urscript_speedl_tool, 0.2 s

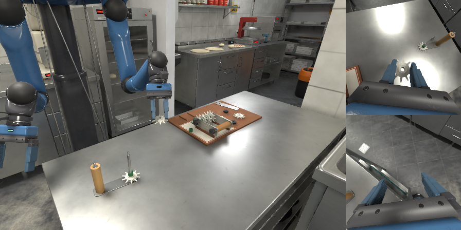R -480 412 471, -5 85 -53, -100 0 9, 94. L -47 344 675, 6 81 -58, -99 -2 -12, 37. Base. Camera 509, 0 45 89, 100 -1 0

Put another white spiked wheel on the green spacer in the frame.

speedl(in_tool([0.000, 0.000, 0.000, 0.00, 0.00, 0.00]), a=5) # right
rq_move(0) # right
speedl(in_tool([0.166, 0.149, 0.102, -0.44, 0.11, 0.52]), a=5) # left
rq_move(171) # left
set_base([0.000, 0.000, 0.00])
